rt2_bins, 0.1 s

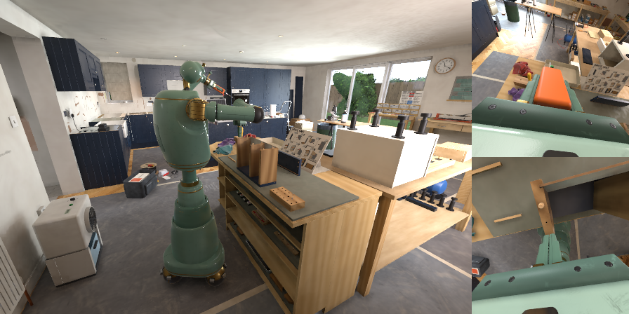R 379 -30 1122, 0 0 -100, -1 -100 0, 0. L 440 494 1440, 88 2 -48, 1 -100 -2, 42. Base. Camera -253 -1272 1431, 41 85 -32, 90 -44 -1

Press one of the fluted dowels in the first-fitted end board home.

0 128 128 128 128 128 128 243 128 128 128 128 128 128 181 128 128 128
